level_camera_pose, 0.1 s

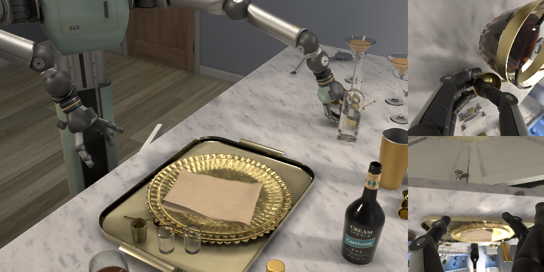R -304 776 1239, 46 87 -18, 36 0 93, 98, tips 0 -59 145, 23 102 129, 0 57 147, -23 102 129. L 495 834 1561, 45 89 -10, 89 -45 -6, 0, tips 0 7 143, 23 1 144, 0 -8 147, -23 0 144. Camera 861, 0 50 86, 100 0 0
R424694560546587482536500593098t500500500i500500500m500500500r500500500 L624709640545589490589455494000t500500500i500500500m500500500r500500500

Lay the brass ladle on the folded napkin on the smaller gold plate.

R424694560546587482536500593099r500501500 Lt500490495i500502499m500512495r500503498
